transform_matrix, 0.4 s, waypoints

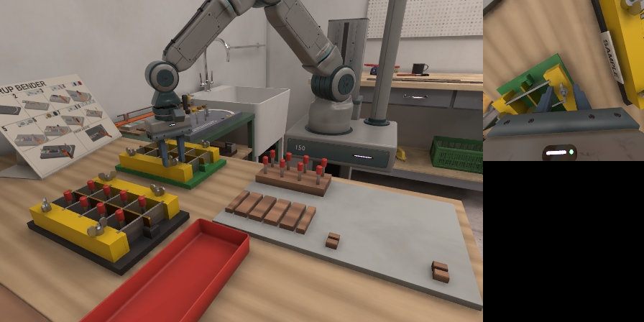R 512 -329 73, -1 -1 -100, 91 -42 -1, 38. Base. Camera 1043 167 371, -81 -43 -40, -46 89 -3
matrix: 0.417 0.909 -0.012 0.512 0.909 -0.417 -0.006 -0.329 -0.010 -0.009 -1.000 0.073; gripper: 0.038
base: 0.000 0.000 0.000

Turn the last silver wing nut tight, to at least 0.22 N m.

matrix: 0.417 0.909 -0.013 0.511 0.909 -0.417 -0.006 -0.329 -0.011 -0.009 -1.000 0.074; gripper: 0.004
base: 0.000 0.000 -0.001
